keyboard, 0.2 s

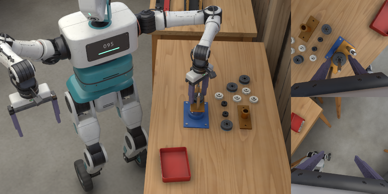R -404 1108 983, 0 100 0, -89 0 -45, 128. L 212 1355 1368, 0 100 0, -76 0 -65, 72. Camera 2301, -2 70 71, 100 2 0

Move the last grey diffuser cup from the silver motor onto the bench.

L> d1 f2
